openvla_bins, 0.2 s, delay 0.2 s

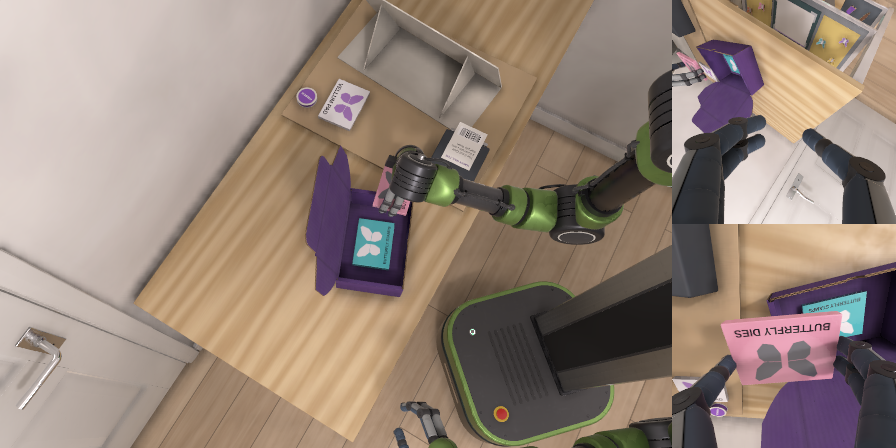R 135 -86 1302, -14 29 95, -28 90 -32, 105, tips 0 -60 146, 12 62 147, -12 61 147. L 132 373 1059, -42 -36 83, -33 92 23, 40, tips 0 29 146, 12 -28 146, -12 -28 146. Base. Camera 2144, 0 -33 -94

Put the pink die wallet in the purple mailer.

114 153 131 129 125 120 182 128 128 128 128 128 128 128 128 128 128 128 128 128 128 128 82 128 128 128 128 128 128 128 128 128 128 128 128
